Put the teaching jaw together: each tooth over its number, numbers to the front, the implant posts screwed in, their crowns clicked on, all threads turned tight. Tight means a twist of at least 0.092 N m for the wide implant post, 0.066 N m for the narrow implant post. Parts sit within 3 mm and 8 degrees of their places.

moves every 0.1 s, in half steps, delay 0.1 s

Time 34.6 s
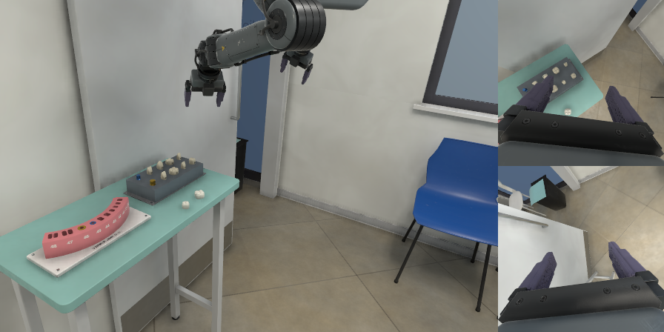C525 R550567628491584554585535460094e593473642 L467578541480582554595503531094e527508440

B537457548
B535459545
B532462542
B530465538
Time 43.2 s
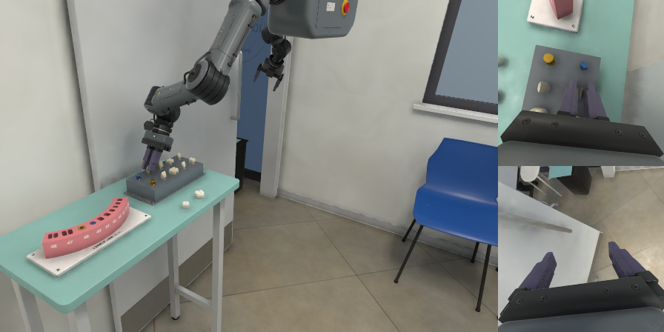C525 R525590680474584548593535490094e562496708 L420635527473585454413500550017e476550491

L498426495503490499500
L496422470500480500500e599556562
L493430442500472500500e584542562
L491452419500468500500e549524542
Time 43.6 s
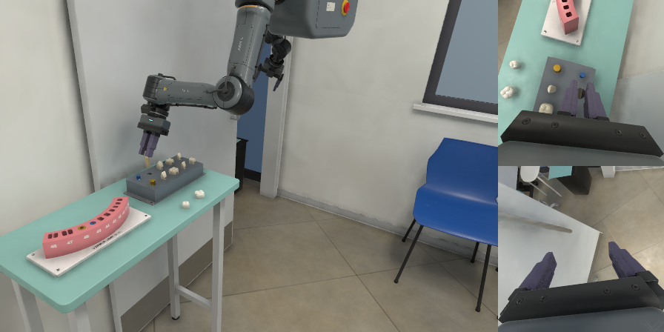C525 R525590681474584548593535490094e562495708 L419620523479586454409499540017e493560499

L486474406500468500500e516508518
L484488400498468499500e497500501
L483496402498468499500e485494489
L485500403498470499500e480492482
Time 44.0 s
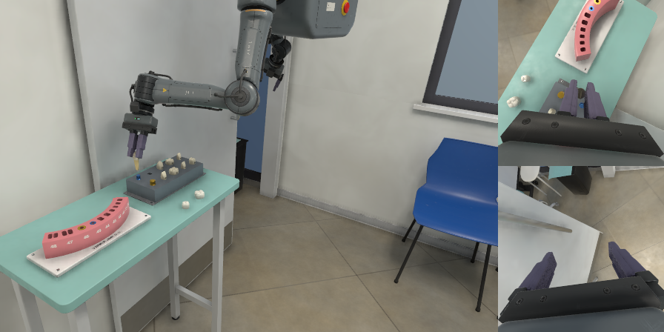C525 R525590680474584548593535490094e562496708 L416615502492586450401500517017e499563505

L485500403497470501500e475488478
L488502411497472501500
L488506424497476501500
L492514446497482501500
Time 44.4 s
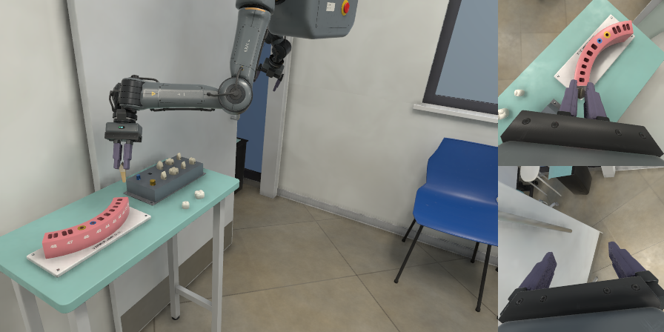C525 R525590680474584548593535490094e562496708 L413616480504585448400500493017e493560499

L495520467497488501500
L498514486
L500504496
hold
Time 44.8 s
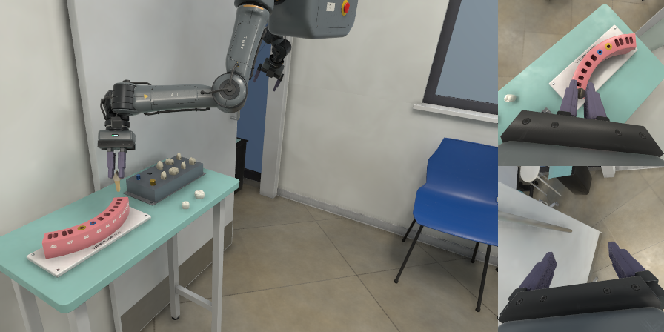C525 R525590680474584548593535490094e562496708 L412618475506585447401500488017e490558496

hold
L502516501
L502532501
L500534500
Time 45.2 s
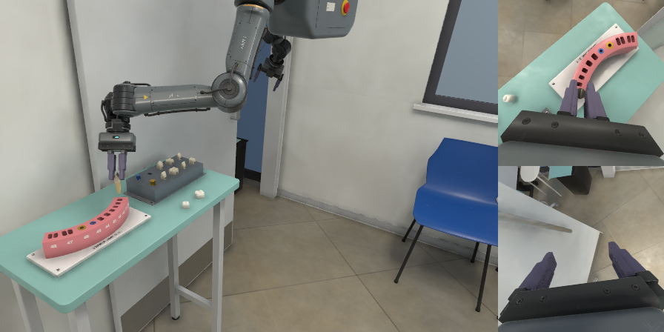C525 R525590681474584548593535490094e562496708 L413621475506585447401500488017e490557495

L500532500
L500534500
L500536500
L500534500
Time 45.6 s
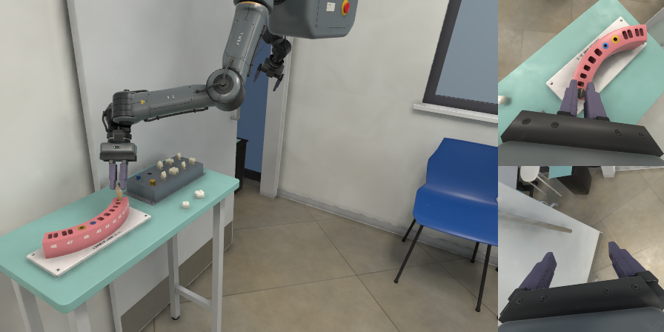C525 R525590680474584548593535490094e562496708 L412629475506585447401500488017e488555491

L499532502
L499526502
L500518500
hold
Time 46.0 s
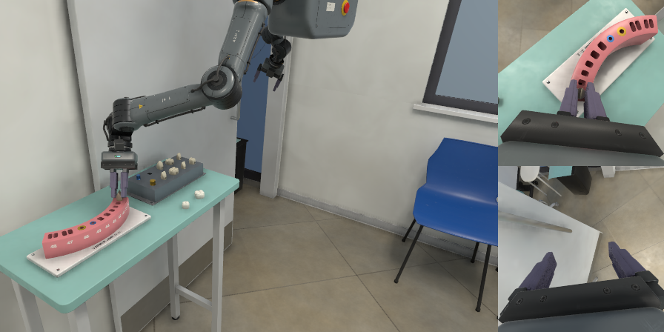C525 R525590681474584548593535490094e562496708 L412635475506585447401500488017e485552489

hold
L502504501
hold
Re492492499 L500500500
hold
